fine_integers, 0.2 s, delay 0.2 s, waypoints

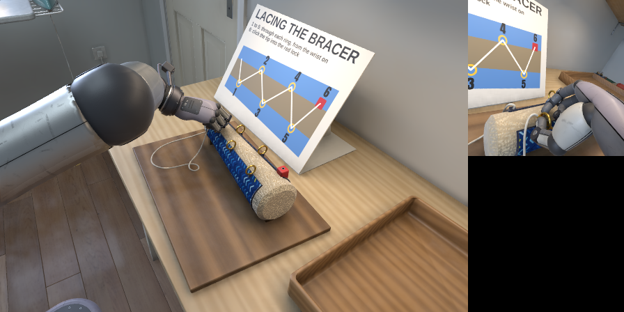R 598 -98 96, 54 -1 -84, 37 -89 25, 2, tips 14 28 90, 16 48 92, 5 37 58, -8 35 52. Base. Camera 208 -573 509, 52 57 -63, 74 -67 1
59839,-9754,9603,28121,6611,8248,210,1389,2759,9007,1576,4773,9150,540,3687,5844,-830,3481,5214,0,0,0

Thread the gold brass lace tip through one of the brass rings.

59664,-9959,9473,28880,3393,9588,140,1489,2859,9007,1575,4782,9148,537,3686,5854,-829,3479,5224,-18,-24,-4
